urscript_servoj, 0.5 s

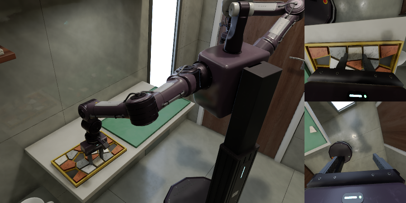R joints 7 133 6 122 -75 42 128, 355 -364 313, 0 0 -100, 0 -100 0, 110. L joints 75 114 -101 99 -65 2 83, 217 601 32, 0 0 -100, -14 99 0, 45. Torso joints 752. Base. Camera -572 862 908, 67 -48 -56, -56 -82 3
servoj([0.1226, 2.3136, 0.1086, 2.1363, -1.3089, 0.7411, 2.2337]) # right
rq_move(0) # right
servoj([1.3165, 1.9818, -1.7578, 1.7292, -1.1366, 0.0331, 1.4539]) # left
rq_move(151) # left
set_torso([0.752])
set_base([0.000, 0.000, 0.0000])

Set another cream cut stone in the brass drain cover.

servoj([1.3153, 1.9804, -1.7608, 1.7279, -1.1338, 0.0340, 1.4540]) # left
rq_move(116) # left
set_base([0.000, 0.000, -0.0002])
